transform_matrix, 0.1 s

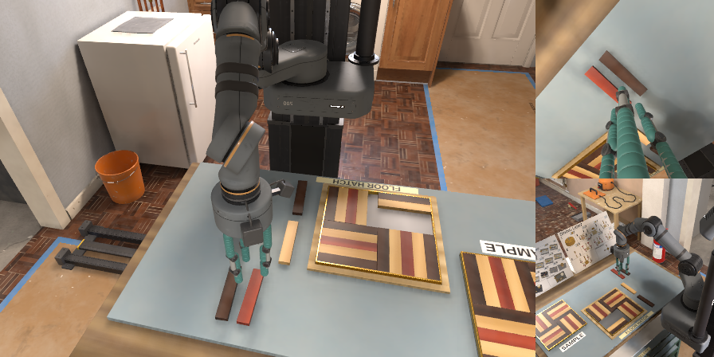R 619 -30 61, -1 0 -100, -4 -100 0, 44. Base. Camera 1062 117 667, -75 -17 -64, -19 98 -4
matrix: 0.999 -0.041 -0.005 0.619 -0.041 -0.999 -0.003 -0.030 -0.005 0.004 -1.000 0.061; gripper: 0.044
base: 0.000 0.000 0.000

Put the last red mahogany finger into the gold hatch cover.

matrix: 0.999 -0.039 -0.004 0.619 -0.039 -0.999 -0.005 -0.028 -0.004 0.005 -1.000 0.052
